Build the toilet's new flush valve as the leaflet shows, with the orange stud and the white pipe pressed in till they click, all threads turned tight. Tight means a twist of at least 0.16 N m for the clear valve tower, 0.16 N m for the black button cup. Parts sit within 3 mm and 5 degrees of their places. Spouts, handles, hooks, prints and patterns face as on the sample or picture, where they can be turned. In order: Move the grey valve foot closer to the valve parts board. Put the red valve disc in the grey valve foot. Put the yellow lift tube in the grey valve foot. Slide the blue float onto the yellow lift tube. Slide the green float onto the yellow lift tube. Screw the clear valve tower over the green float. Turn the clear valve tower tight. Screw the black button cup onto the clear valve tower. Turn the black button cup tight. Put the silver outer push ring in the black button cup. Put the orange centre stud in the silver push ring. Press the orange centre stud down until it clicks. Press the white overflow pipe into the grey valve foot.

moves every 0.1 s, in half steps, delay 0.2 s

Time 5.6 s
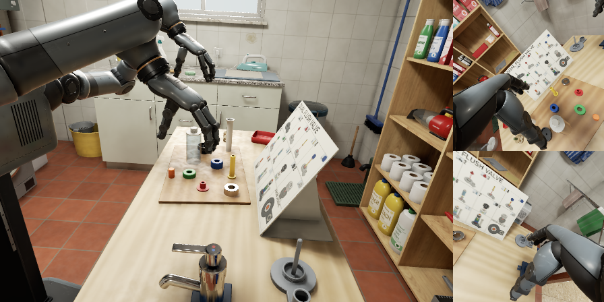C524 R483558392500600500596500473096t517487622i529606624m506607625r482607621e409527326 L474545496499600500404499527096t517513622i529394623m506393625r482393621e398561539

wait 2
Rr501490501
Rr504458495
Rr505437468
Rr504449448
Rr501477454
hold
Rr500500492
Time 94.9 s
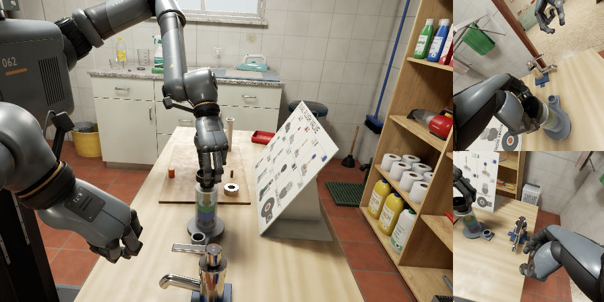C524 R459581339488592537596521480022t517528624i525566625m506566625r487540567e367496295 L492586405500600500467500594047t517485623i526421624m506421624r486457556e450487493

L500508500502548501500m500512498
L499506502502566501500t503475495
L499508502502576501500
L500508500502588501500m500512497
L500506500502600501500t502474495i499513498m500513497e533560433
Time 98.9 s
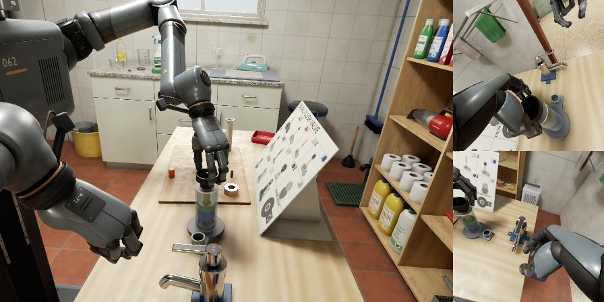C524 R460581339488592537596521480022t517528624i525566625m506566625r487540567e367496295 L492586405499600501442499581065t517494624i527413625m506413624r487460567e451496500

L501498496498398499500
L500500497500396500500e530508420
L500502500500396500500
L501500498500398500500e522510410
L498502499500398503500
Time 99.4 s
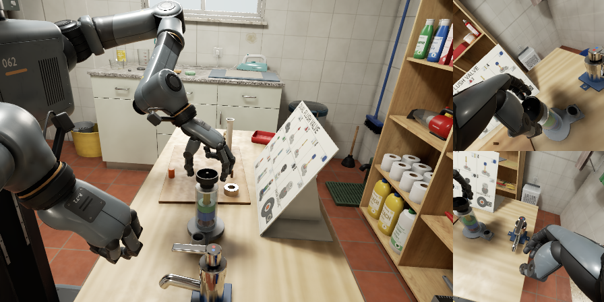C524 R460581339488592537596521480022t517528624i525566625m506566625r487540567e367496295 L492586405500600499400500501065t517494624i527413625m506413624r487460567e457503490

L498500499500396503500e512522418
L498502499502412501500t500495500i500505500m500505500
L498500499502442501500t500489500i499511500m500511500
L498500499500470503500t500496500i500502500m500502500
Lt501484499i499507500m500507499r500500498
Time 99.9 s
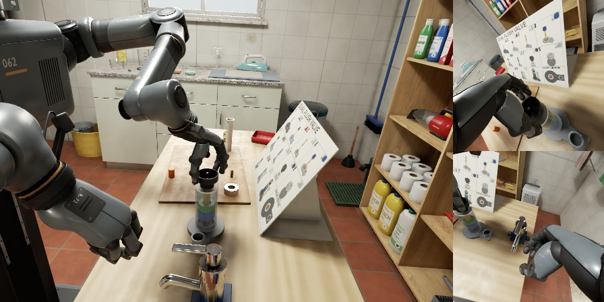C524 R460581339488592537596521480022t517528624i525566625m506566625r487540567e367496295 L493586405501600499439500420063t517493624i527414625m506414624r487460567e461508470

L499500502502498501500t503471494i499513498m500512497r500500497
Lt504462489i498520496m500518495
L500500500500500500500r500500497
Lt503463489i498522496m500521495r500500497
L499502502500508500500r500500497
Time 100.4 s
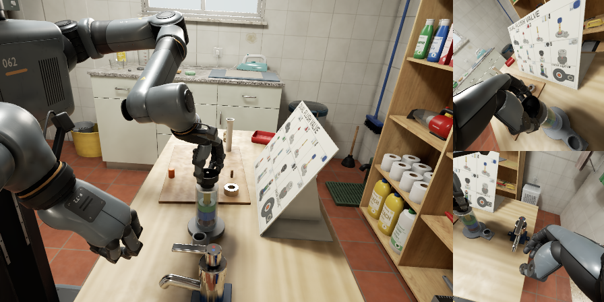C524 R460581339488592537596521480022t517528624i525566625m506566625r487540567e367496295 L492586405500600500451500413048t517484623i527420625m506420624r487460564e462509467

L499506502500522500500t503466490i498520496m500519495r500500497
L499508502500546500500t502470492i499517497m500516496r500500497
L497508500500578500500t502475494i499514498m500513497e495476553
L497508500500600500500t502478496i499512499m500512498r500499498e490470566
L496508502500608500500t502479496m500511498e485478580
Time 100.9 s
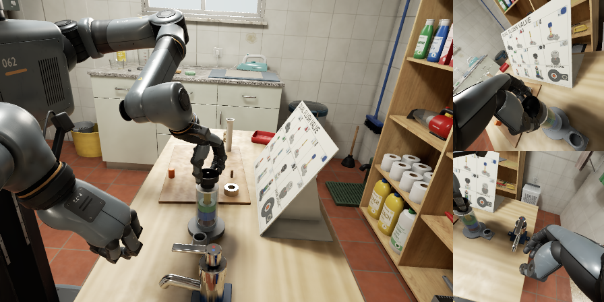C524 R459581339488592537596521480022t517528624i525566625m506566625r487540567e367496295 L492586405500600500436500423047t517484624i527420624m506421624r487460559e461508470

L496508502500608500500r500499499e479486591
L496508502502608501500r500499499e475492587
L496508502502608501500t502473495i499515498m500514497r500499499e471494582
L496508502500608500500t503469492i499518497m500516496r500499499e470492570
L496508502500604500500t503467492m500517496e475484546
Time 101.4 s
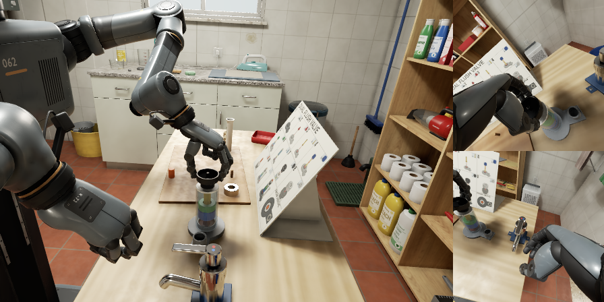C524 R459581339488592537596521480022t517528624i525566625m506566625r487540567e367496295 L492586405500600500400500509048t517485623i527420625m506420624r487458557e457502491

L496510502500596503500e482468514
L496510502500588503500e488442479
L496508502499564502500t504469492e492432453
L496508502499540502500t504470493i499516497m500516496e494436439
L500508500500528500500t504471493m500515496e495454445
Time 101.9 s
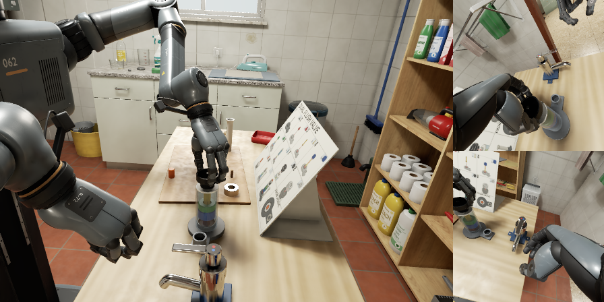C524 R460581339488592537596521480022t517528624i525566625m506566625r487540567e367496295 L492586405500600501448499586047t516484623i527421625m506420624r486457556e451493499

L502508501501524498500t504472494i499515498e505502489
L497508500502526501500t504473494i499514498m500514497e514548532
L499508502500528503500m500513497
L498508503500526500500
L498508503500526500500
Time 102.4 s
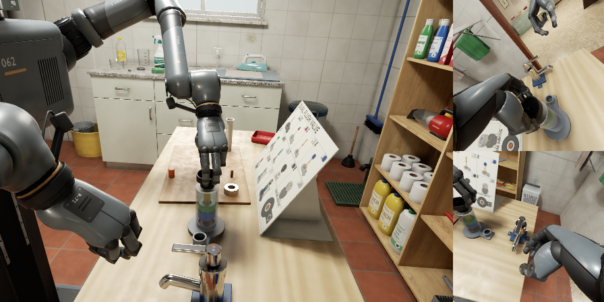C524 R459581339488592537596521480022t517528624i525566625m506566625r487540567e367496295 L492587405501600500476500597048t516485623i526421624m506421624r486457556e451488493

L499508502502544501500
L499508502502568501500
L500508503502584501500e529576474
L500510503502596501500e531562446
L499510502502606501500e532556424
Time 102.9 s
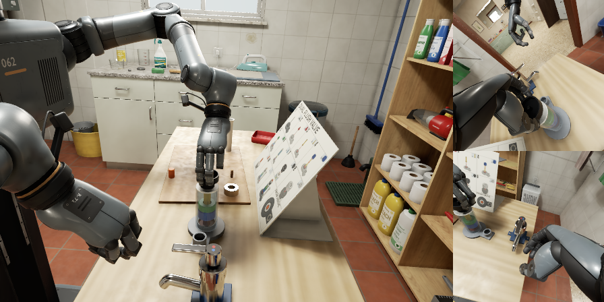C524 R459581339488592537596521480022t517528624i525566625m506566625r487540567e367496295 L492586405501600500515500599048t516485623i526421625m506421624r486457556e455506499

L499510502503608502500e530548406
L502512501503608502500e520536396
L502512501502608501500e511524395
L500512500503608500500e503516399
L500512500503608500500e498512410
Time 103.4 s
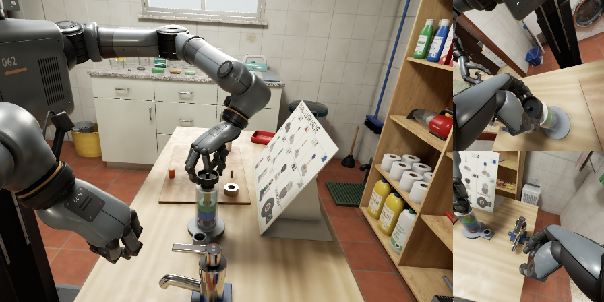C524 R460581339488592537596521480022t517528624i525566625m506566625r487540567e367496295 L492586405500600499590500544048t517485623i526421624m506421624r486457556e462519479

L500512500503604500500e495506428
L500512500503594500500e495498445
L500512500503582500500t500471493e492482460
L502512501503568500500e494482474
L502512501500554500500e499490487
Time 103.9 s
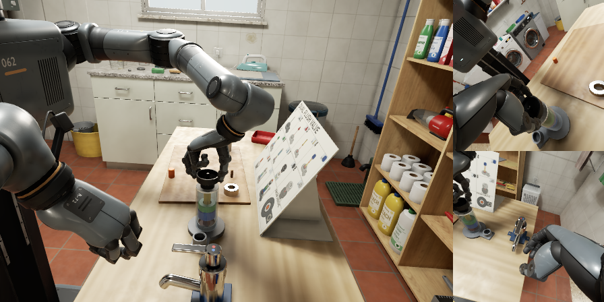C524 R459581339488592537596521480022t517528624i525566625m506566625r487540567e367496295 L493587405500600499587500452047t520485623i526421624m506422624r486457556e462520458

L500512500500540500500t497471493i499516498
L500510500500526500500
L500510500500514500500
L502512501
Lt497472494i499515498
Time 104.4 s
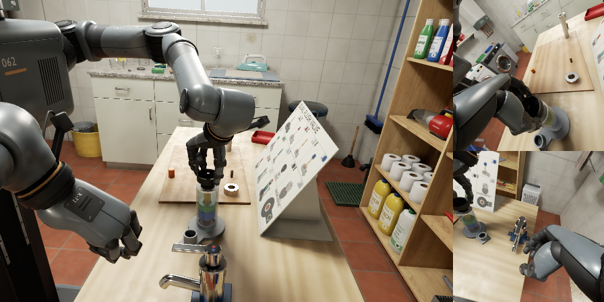C524 R459581339488592537596521480022t517528624i525566625m506566625r487540567e367496295 L493587405500600500559500419047t519485623i527421625m506422624r486457556e461516455

hold
L502510501t497482497i500510499m500508499
L502504501t499496500i500502500m500502500
L502502501t500501500i500499500m500499500
L500502500t500501500i500498500m500499500
Lt500501500i500498500m500498500
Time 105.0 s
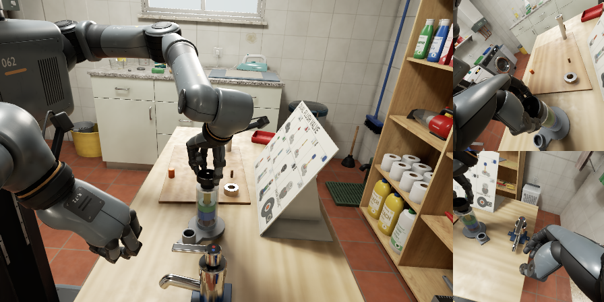C524 R459581339488592537596521480022t517528624i525566625m506566625r487540567e367496295 L493587405500600500558500418048t519486624i527420625m506421624r486457556e461516455

Lt500502500i500498500m500498500
Lt499507500i501494500m500493500r500501502
Lt498507500m500492500r500501505
Lt498505500i500497500m500495500r500501505
Lt498499500i500501500m500500501r500501508
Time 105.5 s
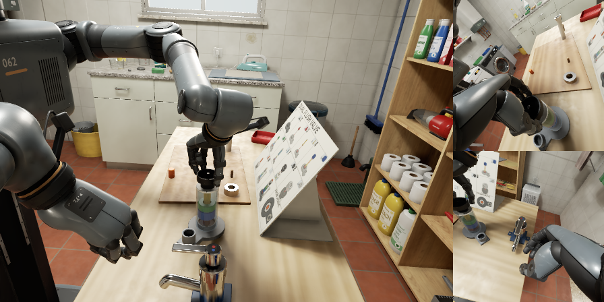C524 R460581339488592537596521480022t517528624i525566625m506566625r487540567e367496295 L493587405500600500557500418060t519491624i527415625m506416624r487458557e461516455

L500486500500492500500t499495500i500502500m500503500r500501506
L502466501500480500500t500482499i499508500m500508499r500501502e498478499
L511466523500464500500t500496500i500502500m500502500r500500501e500468510
L525482557499450502500t500503500r500500501e504480542
L535512579499442502500e508504557
